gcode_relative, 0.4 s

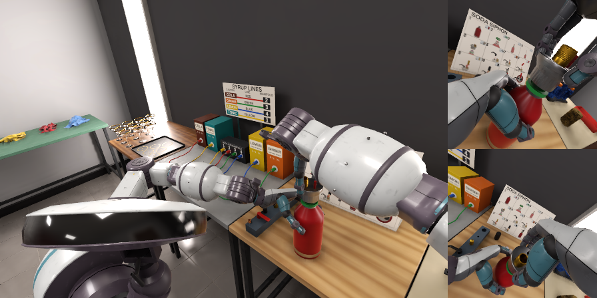R 689 -3 1130, 0 3 -100, 100 -3 0, 66, tips 20 13 153, 29 98 155, 6 99 154. L 688 -11 987, 0 -87 -49, -100 0 0, 84, tips 21 -6 153, 30 -109 155, 6 -112 154. Base. Camera 117 -340 1577, 55 72 -43, 76 -65 -11

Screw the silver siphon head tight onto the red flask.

T1 G91 G1 X1.5 Y-2.3 Z-0.2 A-0.1 B0.7 C-32.5 S50.8
T1 M100 (thumb) 1.2 0.1 0.8
T1 M100 (index) 1.0 0.0 0.1
T1 M100 (middle) 1.1 -0.4 -0.2
T2 G91 G1 X0.0 Y0.0 Z0.0 A0.0 B0.0 C0.0 S69.5
